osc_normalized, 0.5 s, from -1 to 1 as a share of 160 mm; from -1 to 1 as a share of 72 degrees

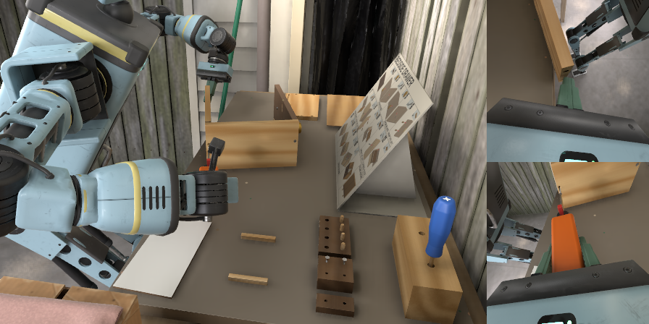R 337 -289 93, 0 87 -49, 100 0 0, 42. L 330 272 102, -28 -53 -80, -88 47 0, 0. Base. Camera 358 -1047 551, 6 88 -46, 100 -7 0

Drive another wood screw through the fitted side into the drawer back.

[-0.004, 0.038, 0.002, 0.005, -0.002, -0.003, 0.42, 0.000, 0.000, 0.000, 0.000, 0.000, 0.000, 1.00, 0.000, 0.000, 0.000]
